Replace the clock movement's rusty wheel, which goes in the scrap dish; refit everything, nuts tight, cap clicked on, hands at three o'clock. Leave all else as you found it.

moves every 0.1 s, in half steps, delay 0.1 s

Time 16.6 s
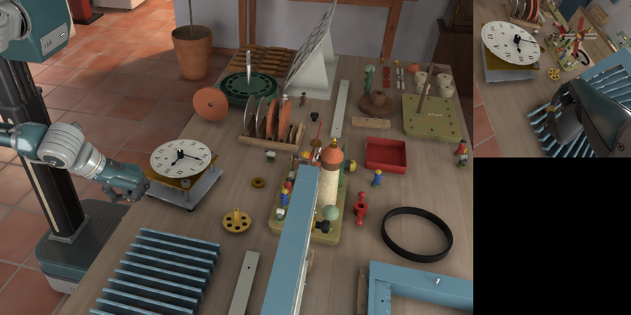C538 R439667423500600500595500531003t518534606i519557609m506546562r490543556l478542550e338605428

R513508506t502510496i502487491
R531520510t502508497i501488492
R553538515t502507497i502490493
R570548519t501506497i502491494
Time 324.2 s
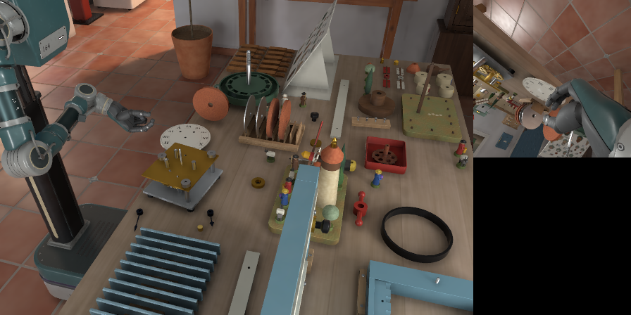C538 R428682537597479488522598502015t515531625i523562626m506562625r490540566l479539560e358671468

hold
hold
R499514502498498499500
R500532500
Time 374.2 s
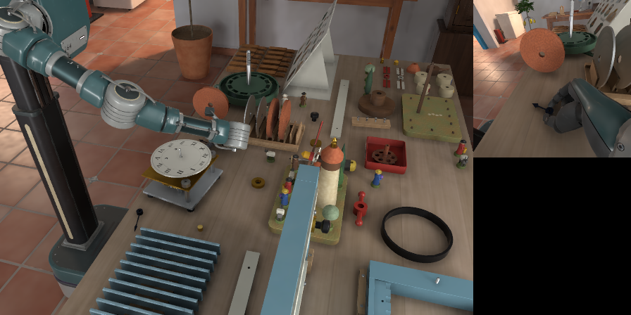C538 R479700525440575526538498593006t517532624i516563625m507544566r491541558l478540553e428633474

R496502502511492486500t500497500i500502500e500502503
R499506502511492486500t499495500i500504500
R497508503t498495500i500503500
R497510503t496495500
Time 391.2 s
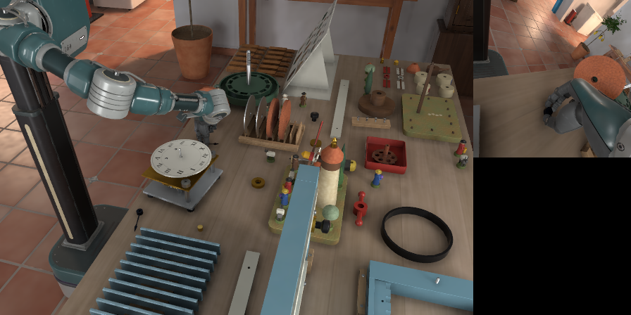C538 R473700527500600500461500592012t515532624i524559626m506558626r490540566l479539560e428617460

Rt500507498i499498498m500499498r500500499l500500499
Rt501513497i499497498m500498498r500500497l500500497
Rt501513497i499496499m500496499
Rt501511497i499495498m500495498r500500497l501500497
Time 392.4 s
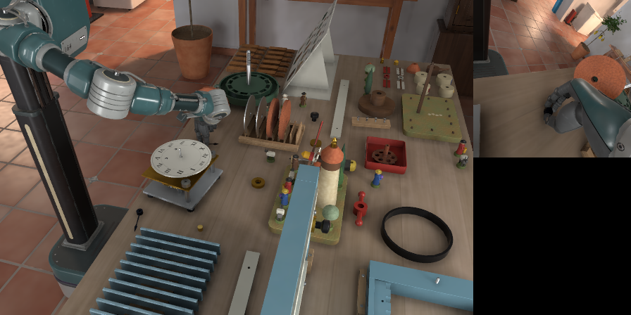C538 R473700527500600500461500592009t515534624i524558625m506557625r490540558l479540553e428616460

R499456502500502500500
R497454500r499501499l500501499
R497454497500504500500
R498454493500508500500e495472483
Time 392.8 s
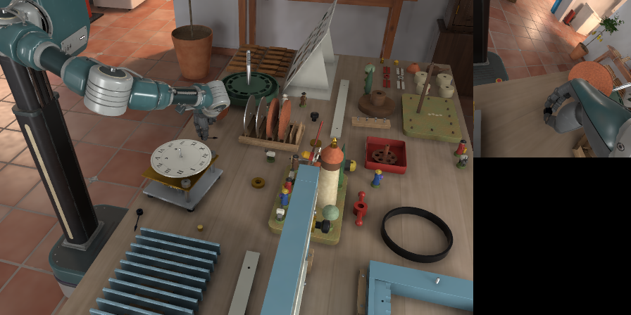C538 R473689526500600500463500593008t515534624i524558625m506557625r490542556l478542551e427611456

R498454490500512500500r500502499e491466477
R495454483500520500500e484468469
R490452468502536501500e467466449
R488448451500554500500e448452431
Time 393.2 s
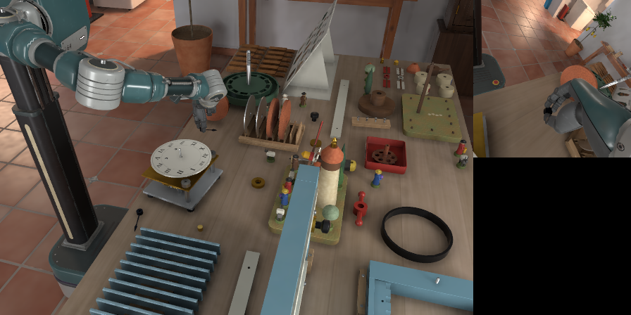C538 R472681523500600500474500597008t515534624i524558625m506557625r490543556l478542551e422603448

R486454442500568500500e434448426
R485462439500574500500
R485464439500576500500
R486466442500576500500e438430459
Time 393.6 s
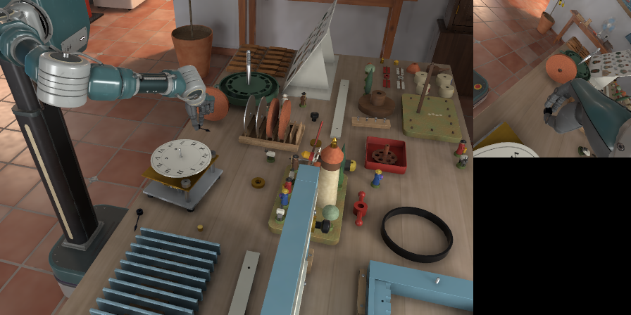C538 R469671507501600500532500595008t515534624i524558625m506557625r490543556l478542551e407591434

R488468451502568501500e451426475
R489472460502560501500
R488476461499556502500e464450491
R487476459499556502500e451494475
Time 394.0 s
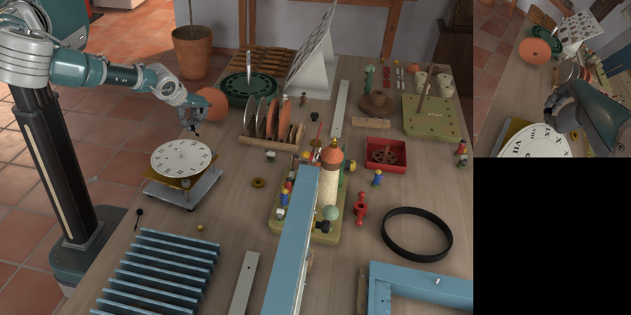C538 R467665497500600500571500570008t515534624i524558625m506557625r490543556l478542551e398576430

R487476456499558502500e441536462
R488472449499564502500e439542463
R486468442500572500500
R487466440500572500500
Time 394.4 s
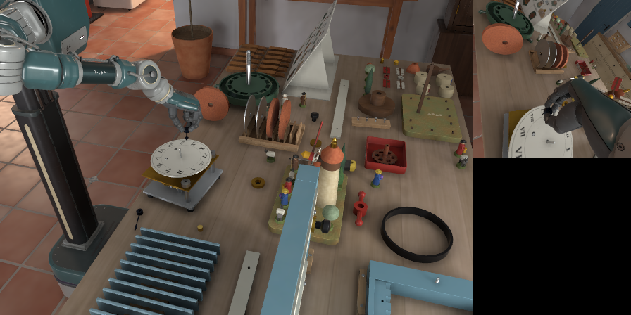C538 R464659485500600500596500529008t515534624i524558625m506557625r490543556l478542551e385583423

R487472443499568502500
R491494457499550502500
R494526479497524500500
R498540496
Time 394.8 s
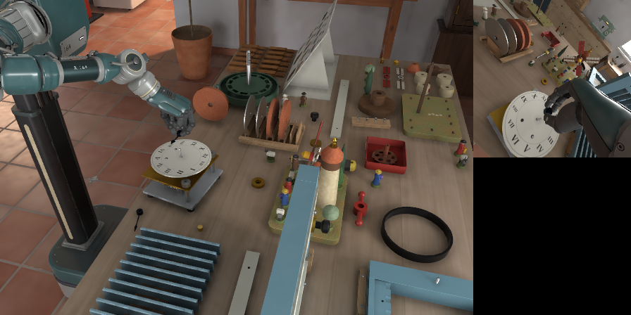C538 R462656476500600501600500494008t515534624i524558625m506557625r490543556l478542551e380585421

R499536502500502500500e509512502
R497524503e504504501
hold
hold
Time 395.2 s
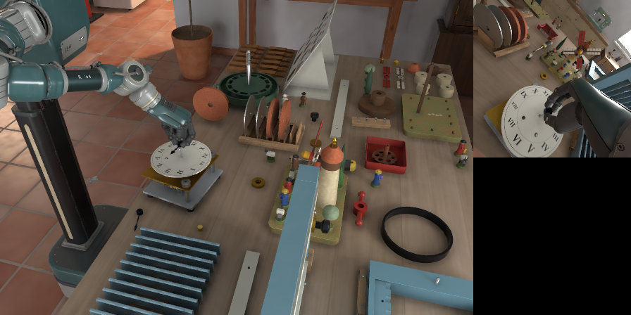C538 R462663476500600500600500493008t515534624i524558625m506557625r490543556l478542551e382587421

hold
hold
R499502502
R497506500
R497510497500498500500
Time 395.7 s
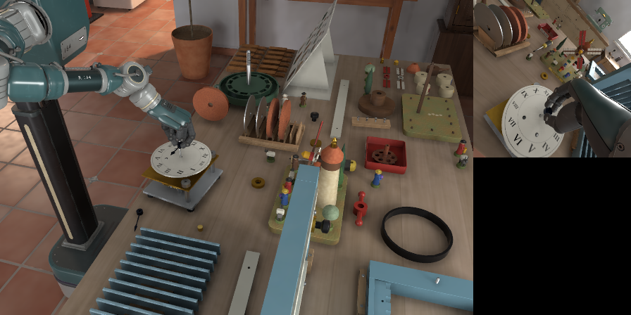C538 R462664476500600500600500493008t515534624i524558625m506557625r490543556l478542551e382587421

R498510499
R499510502
R497512503
R499498502
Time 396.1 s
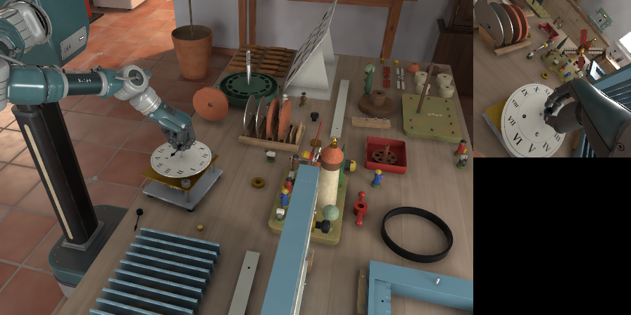C538 R462665475500600500600500494008t515534624i524558625m506557625r490543556l478542551e382588421

hold
R497498503
hold
hold
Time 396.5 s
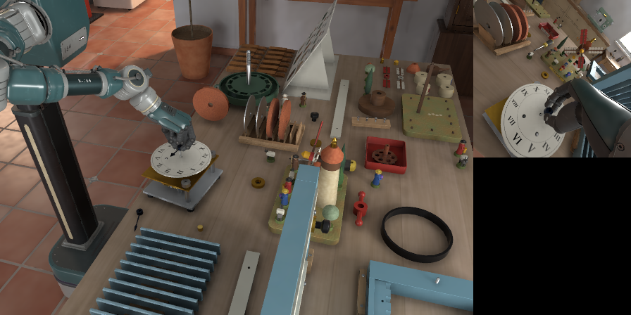C538 R462665475500600500600500494008t515534624i524558625m506557625r490543556l478542551e381588421

hold
R500498503
R503500503
R505500504498502499500
R502500507
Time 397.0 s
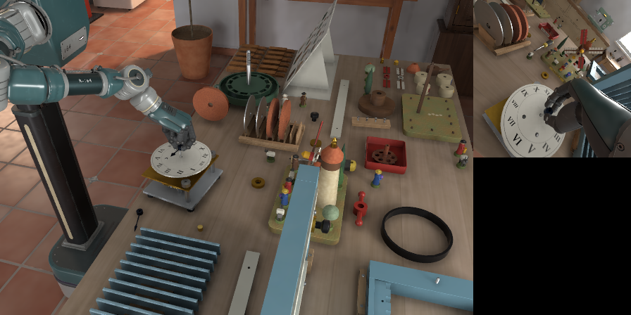C538 R463665475500600500600500493008t515534624i524558625m506557625r490543556l478542551e382588421

R498500509
R495500506
R492500504
R492500501
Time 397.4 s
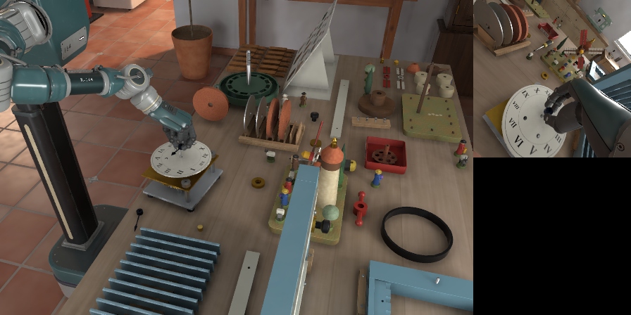C538 R462665476501600500600499493008t515534624i524558625m506557625r490543556l478542551e382588421

R493500499
R495500496
R499500494
R503500497
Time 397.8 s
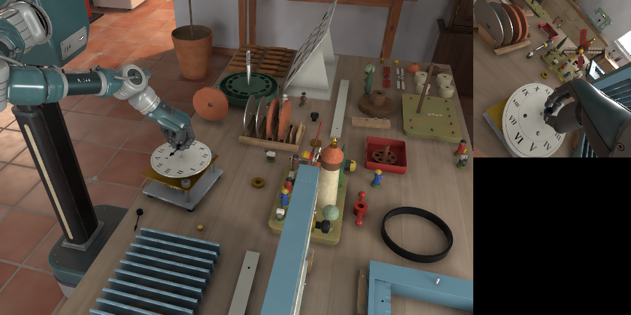C538 R462665475500600500600499493008t515534624i524558625m506557625r490543556l478542551e381588421

R504500501
R506500505
hold
R501500506500500500500
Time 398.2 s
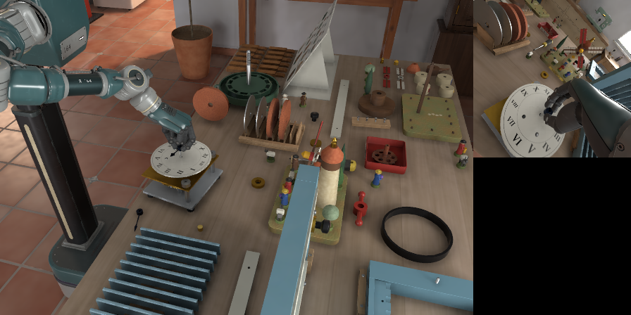C538 R462665475500600500600500493009t515533624i524557625m506557625r490543556l478542551e382588421

R496502505
R497506503
R497508503
R499506504
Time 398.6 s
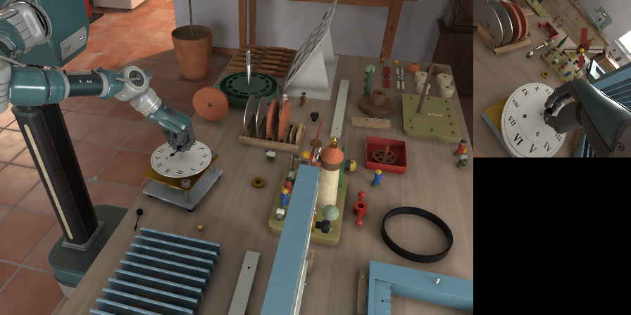C538 R462667475500600500600500493008t515534624i524557625m506557625r490543556l478542551e382589421

hold
hold
R499510502
R499520502
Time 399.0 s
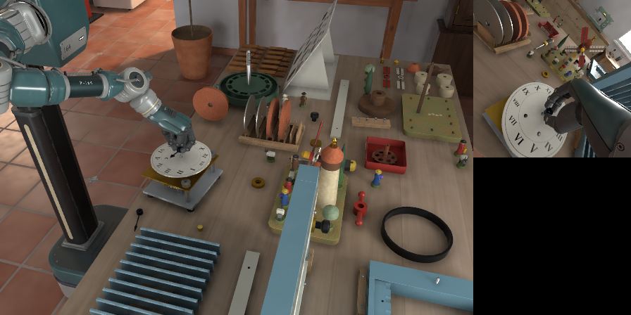C538 R462668475500600500600500493008t515533624i524557625m506557625r490543556l478542551e382589421

R499522502
R496520502t501508498i499496499m500497499
R497512503t500503500i499499500m500499500
R499504502t500499500i500501500m500501500
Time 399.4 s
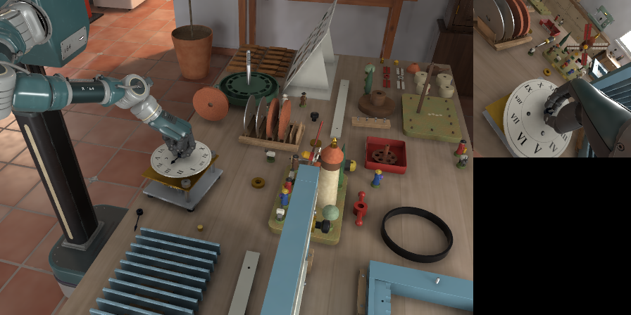C538 R462672475500600500600500493010t515533624i524558625m506557625r490543556l478542551e383592421

Rt500499500
Rt500498500i500502500m500502500
Rt500498500i500502500m500503500
Rt500494500i500507500m500508500r500499501l500499501
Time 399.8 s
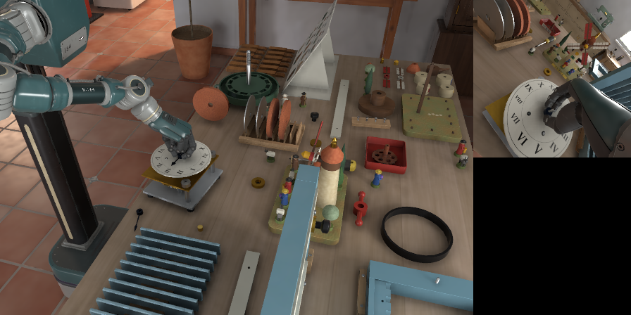C538 R462672475500600500600500493015t515530624i524560625m506560625r490543556l478542551e383592421

Ri500507500m500508500r500499502
Rt500497500r500498506l501498505
Rr500499504l501499504
Rr500499507l501498504
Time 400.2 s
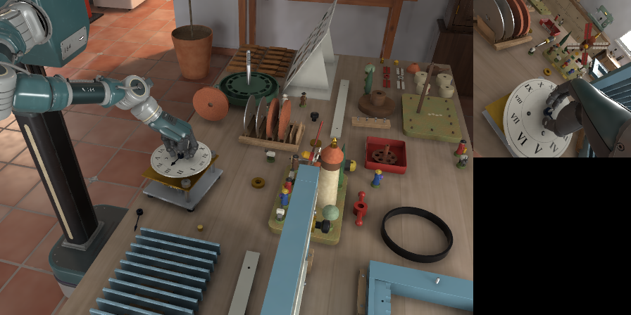C538 R462672475500600500600500493026t515526624i524567625m506567625r490541561l479540555e383592421

Rr500499505l500499504
Rr500499503
Rr500500502
hold
R497496503m501500500
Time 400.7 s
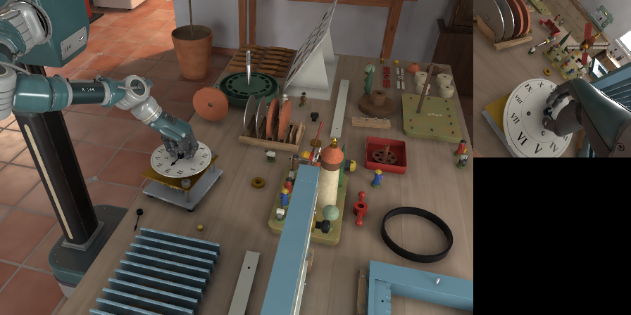C538 R462672475500600500600500493026t515526624i524567625m506567625r490540566l478539559e383592421

R497480503
R497460500e488476498
R489446494500494500500l501500501
R476442483500488500500
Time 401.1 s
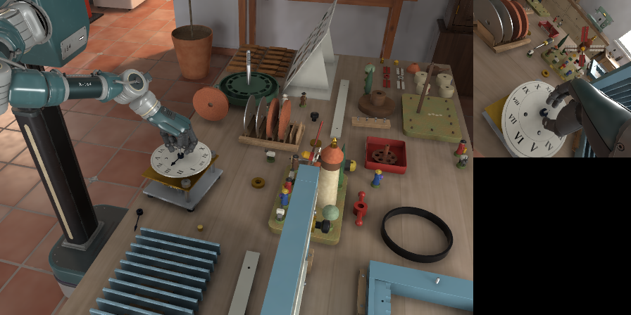C538 R461665474500600500600500495026t515526624i524567625m507567625r490540566l478539559e380588421

R450460457500476500500e396510479
R428482433500464500500e360534481
R420496424500458500500
R421502425500458500500
